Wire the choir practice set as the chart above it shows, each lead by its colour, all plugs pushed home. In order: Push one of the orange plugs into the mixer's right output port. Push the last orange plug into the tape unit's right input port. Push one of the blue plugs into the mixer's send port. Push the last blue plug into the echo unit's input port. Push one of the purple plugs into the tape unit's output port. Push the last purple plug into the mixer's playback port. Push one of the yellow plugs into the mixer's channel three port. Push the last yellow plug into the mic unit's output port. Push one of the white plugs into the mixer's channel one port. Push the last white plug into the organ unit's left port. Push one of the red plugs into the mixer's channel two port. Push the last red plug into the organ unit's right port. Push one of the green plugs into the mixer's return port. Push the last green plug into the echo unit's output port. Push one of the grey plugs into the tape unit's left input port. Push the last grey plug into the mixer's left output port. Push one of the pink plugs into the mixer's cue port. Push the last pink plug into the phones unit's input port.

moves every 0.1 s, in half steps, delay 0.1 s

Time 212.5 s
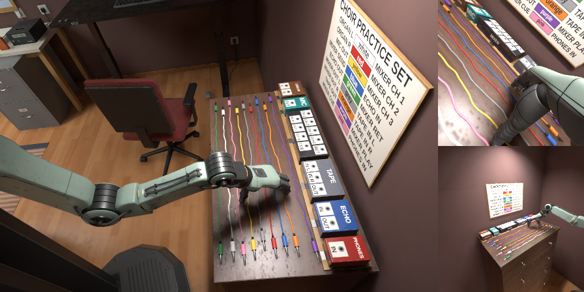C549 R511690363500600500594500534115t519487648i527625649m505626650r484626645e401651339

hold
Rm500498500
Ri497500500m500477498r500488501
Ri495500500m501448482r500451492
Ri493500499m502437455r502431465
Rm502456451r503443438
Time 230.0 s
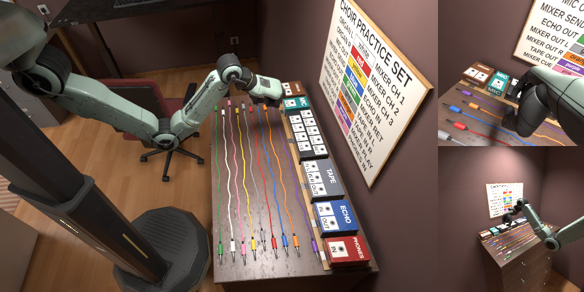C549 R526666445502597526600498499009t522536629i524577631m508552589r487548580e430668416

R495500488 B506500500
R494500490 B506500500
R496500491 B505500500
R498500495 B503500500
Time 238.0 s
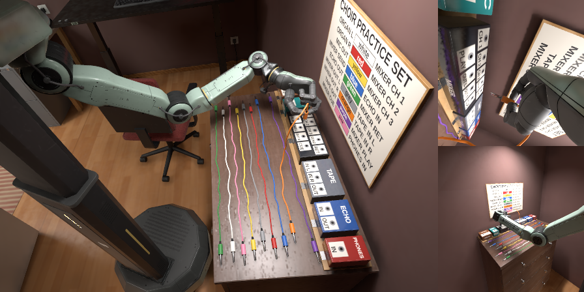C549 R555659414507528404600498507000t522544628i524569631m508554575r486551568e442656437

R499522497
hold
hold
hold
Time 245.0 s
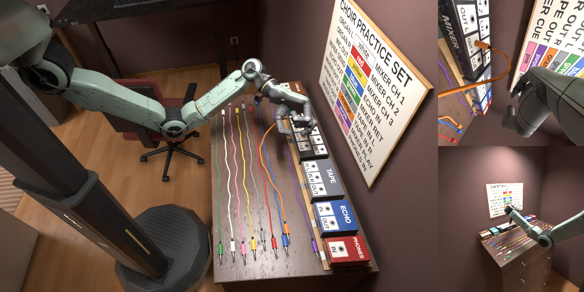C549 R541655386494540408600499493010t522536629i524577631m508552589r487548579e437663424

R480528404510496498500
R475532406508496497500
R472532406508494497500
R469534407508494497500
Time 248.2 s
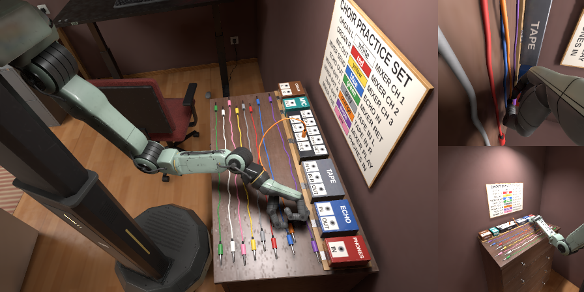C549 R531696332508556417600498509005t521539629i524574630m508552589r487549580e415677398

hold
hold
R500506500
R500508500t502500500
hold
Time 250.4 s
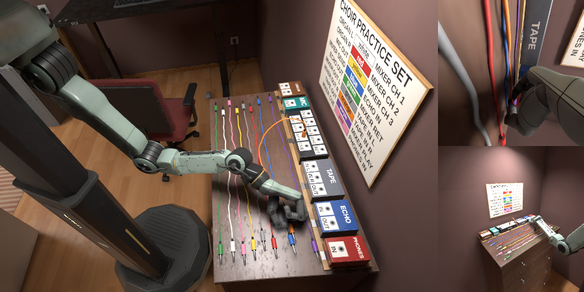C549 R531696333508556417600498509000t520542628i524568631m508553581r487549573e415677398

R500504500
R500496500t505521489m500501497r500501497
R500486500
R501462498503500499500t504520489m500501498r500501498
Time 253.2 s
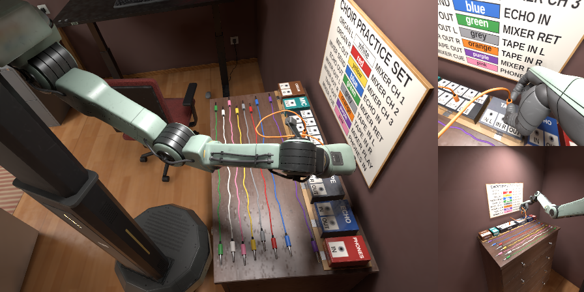C549 R557661367499588547600500504000t521542630i524568631m508554576r487552567e453633372

R500556509515502501500
R501536503507500499500
hold
hold
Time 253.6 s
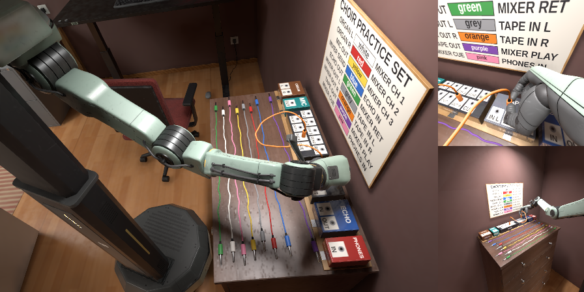C549 R557670369498582557600500503000t521542630i524568632m508554576r487552567e452634371

Rt503519489i504483489m500500499r500500499
Rt503514492i503487492m500500498r500501498
Rt502511494i502490494
Rm500499500r499500500
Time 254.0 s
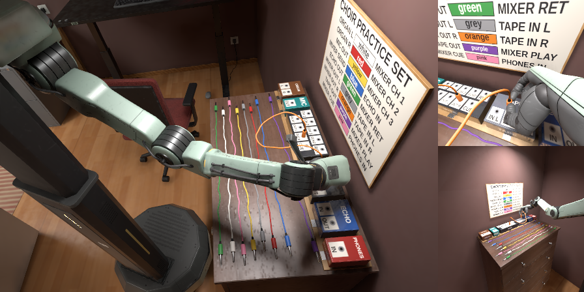C549 R557670369498583556600500503000t522542629i525568632m508554574r486552566e451634371

Rm500500501r500500501
hold
hold
hold
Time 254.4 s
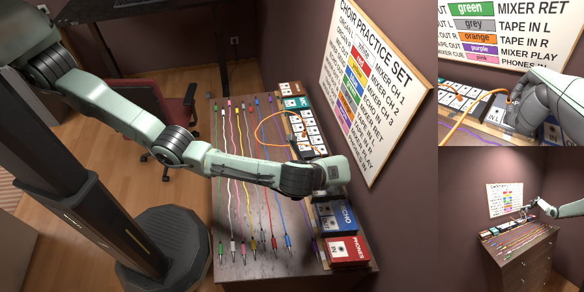C549 R557670369498583556600500503000t522542629i524568631m508554575r486552567e451634371

hold
hold
hold
hold
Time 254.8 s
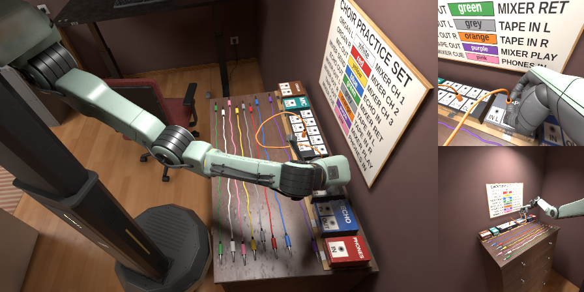C549 R557670369498583556600500503000t522542629i524568631m508554575r486552567e451634371

hold
hold
hold
hold
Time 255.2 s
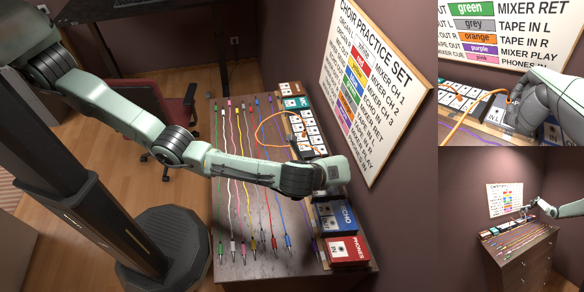C549 R557670369498583556600500503000t522542629i524568631m508554575r486552567e451634371

R499504497
R498508495502500501500
R498512495
R499512497
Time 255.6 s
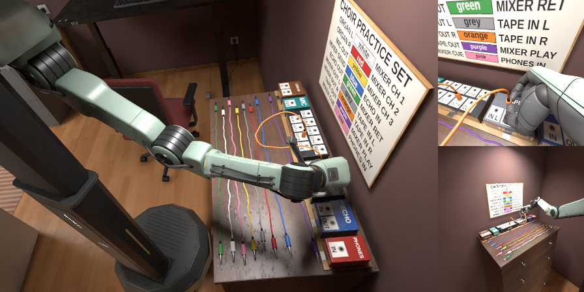C549 R557671369498582557600500503000t522542629i524568631m508554575r486552567e452634370

R500512500
R500512500
R500510500
R500506500
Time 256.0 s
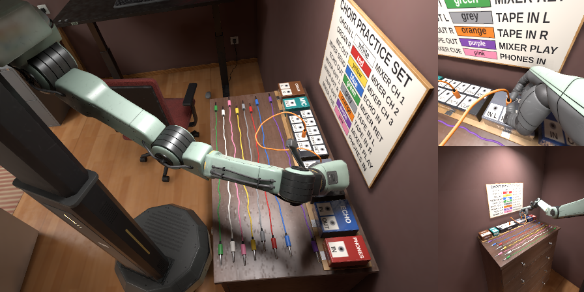C549 R557674368498582557600500503000t522542629i524568631m508554575r486552567e451633370

hold
hold
hold
R498504499
R498508499
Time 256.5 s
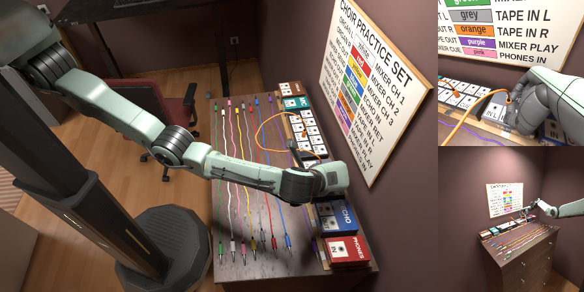C549 R557675368498582557600500503000t522542629i524568631m508554575r486552567e451633370

R500510500
R500508500
R500508500t501512494i502489494m500500501r500499501
R500510500t501514492i502487493
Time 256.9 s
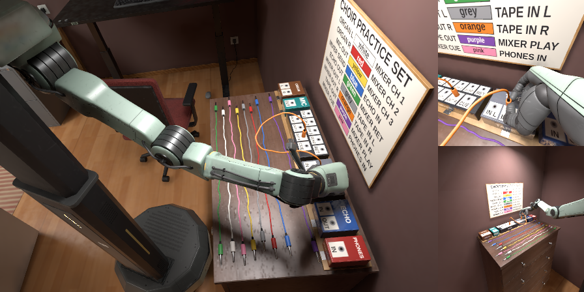C549 R557676368498582557600500503000t522542629i524568631m508554575r486552567e452633370

R500512500t502516491i503485491
R499516502t502518490i504483490
R499514502t502520488i504482488
R499514502t503522487i504480487
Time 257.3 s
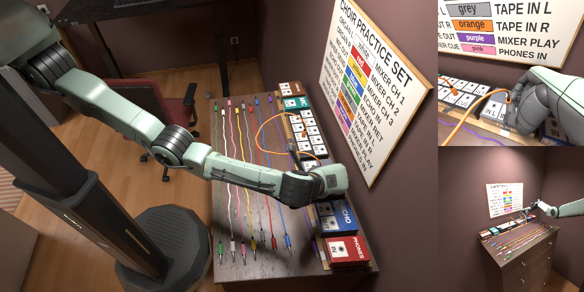C549 R557678368498582557600500503000t522542629i525568631m508554576r486551568e452633370

R497516501
R497520501
R499524502
R499526502
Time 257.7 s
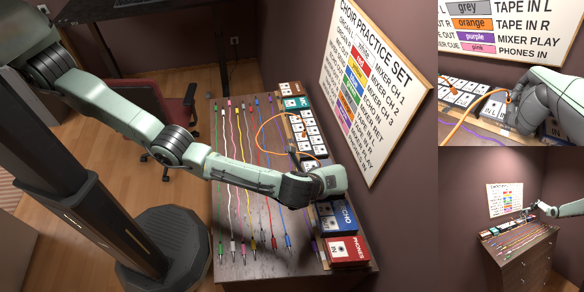C549 R557679368499582557600500503000t522542629i524568631m508554576r486551568e452633370

R498528504
R497528505
R499524506
R497524505
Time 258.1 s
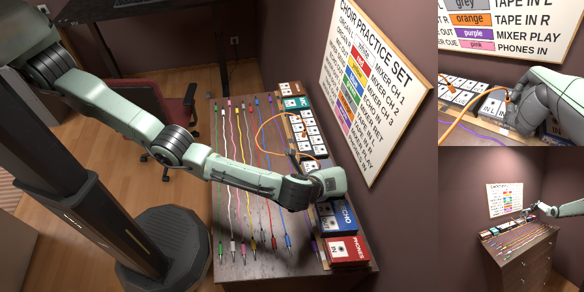C549 R557681368499582557600499503000t523543629i524567631m508554576r486551568e452633369

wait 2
R499516506
hold
Rt501517491i503484491
R498512508t500506497i501494497
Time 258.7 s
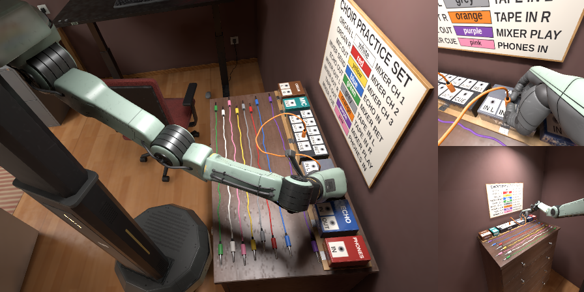C549 R557682368499582557600499503000t523543629i524568631m508554576r486551568e452632369

R498506508501500503500t500499500i499500500
R498502508i499501500
R499500506t501498500
R498496504t500498500i500502500
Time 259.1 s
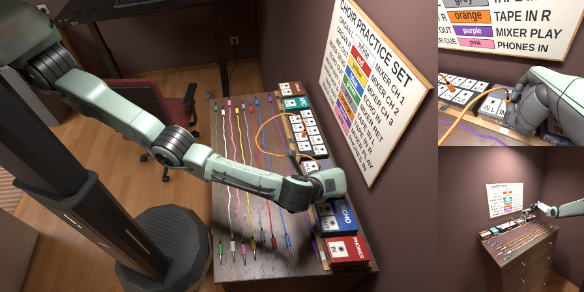C549 R557682368498582558600501503000t522542629i524568631m508554576r486551568e452633370

Rt500497500i500503500
R499494497t500494500i499508499m500499504r500499503
R499490493t500495500i499508499m500498508r500498507
R499486484t500498500i499505500m500498509r500497508
